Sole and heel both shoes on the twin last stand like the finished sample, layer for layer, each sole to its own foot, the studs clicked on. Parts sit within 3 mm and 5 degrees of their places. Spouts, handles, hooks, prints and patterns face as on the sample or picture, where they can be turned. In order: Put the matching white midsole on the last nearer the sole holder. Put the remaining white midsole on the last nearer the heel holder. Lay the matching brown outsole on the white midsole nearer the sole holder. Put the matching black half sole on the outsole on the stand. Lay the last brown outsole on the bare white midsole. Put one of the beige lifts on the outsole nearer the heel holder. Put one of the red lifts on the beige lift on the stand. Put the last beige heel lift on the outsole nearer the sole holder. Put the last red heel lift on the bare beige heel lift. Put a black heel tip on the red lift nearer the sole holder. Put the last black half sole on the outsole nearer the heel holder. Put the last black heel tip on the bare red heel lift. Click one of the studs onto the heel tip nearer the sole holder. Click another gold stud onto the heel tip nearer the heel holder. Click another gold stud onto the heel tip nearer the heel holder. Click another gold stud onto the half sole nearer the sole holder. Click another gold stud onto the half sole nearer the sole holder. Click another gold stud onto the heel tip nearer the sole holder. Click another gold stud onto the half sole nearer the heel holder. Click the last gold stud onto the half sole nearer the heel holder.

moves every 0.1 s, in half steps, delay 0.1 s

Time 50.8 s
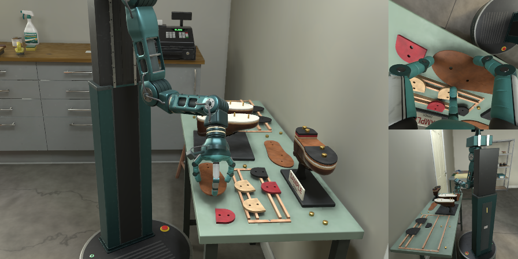C523 R525652499501600500498500600089t500448653i546527652m453527653e474598559

hold
hold
R500488500500498500500
R500474500500496500500
R502464500500494500500
R504456501500492500500
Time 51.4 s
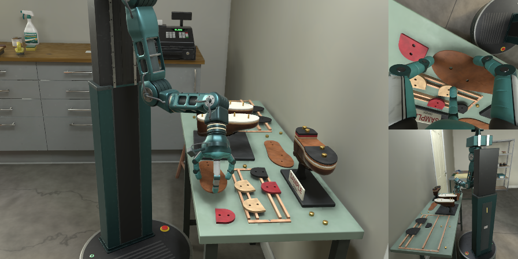C523 R525650499501600500497500600089t500448653i546527652m453527653e474598559

R508450503500490500500
R511448506502490500500
R515446507502490500500
R517446509500488500500
R520448512500486500500
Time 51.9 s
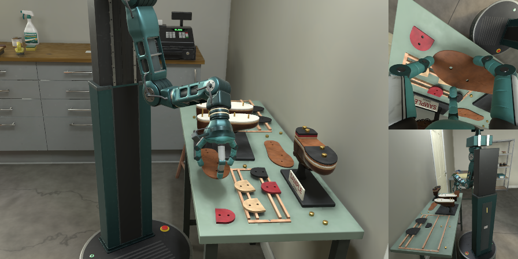C523 R528637500501600500488500599089t500448653i546527652m453527653e476597558

R522450514502486500500
R526452516502488500500
R527454521500486500500
R529456523500486500500
R529456523500486500500
